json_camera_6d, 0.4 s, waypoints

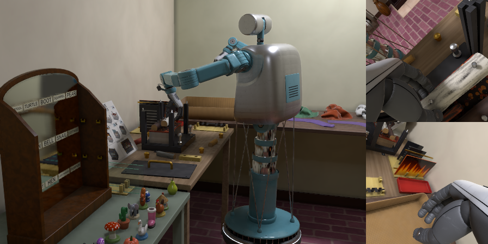R 258 -355 2922, 0 98 22, -93 8 -35, 18, tips 15 30 124, 24 63 125, 6 63 125. L -66 -26 2334, -35 89 29, -90 -41 18, 30, tips 15 -24 124, 24 -69 126, 7 -69 125. Base. Camera 644, 0 -98 -22
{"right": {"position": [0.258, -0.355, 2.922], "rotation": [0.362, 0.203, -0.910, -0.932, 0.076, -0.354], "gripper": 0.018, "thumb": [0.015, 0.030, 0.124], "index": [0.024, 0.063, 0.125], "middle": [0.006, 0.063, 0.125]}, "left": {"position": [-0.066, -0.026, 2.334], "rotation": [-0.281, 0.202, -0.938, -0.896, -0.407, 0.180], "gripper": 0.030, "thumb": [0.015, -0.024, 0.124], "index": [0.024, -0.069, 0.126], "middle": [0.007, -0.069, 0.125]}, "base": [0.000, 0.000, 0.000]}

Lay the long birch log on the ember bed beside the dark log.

{"right": {"position": [0.258, -0.355, 2.922], "rotation": [0.362, 0.203, -0.910, -0.932, 0.076, -0.354], "gripper": 0.018, "thumb": [0.015, 0.031, 0.125], "index": [0.024, 0.064, 0.125], "middle": [0.006, 0.063, 0.125]}, "left": {"position": [-0.065, -0.022, 2.336], "rotation": [-0.281, 0.202, -0.938, -0.895, -0.408, 0.180], "gripper": 0.015, "thumb": [0.016, -0.041, 0.120], "index": [0.023, -0.059, 0.123], "middle": [0.006, -0.060, 0.122]}, "base": [0.000, 0.000, 0.000]}
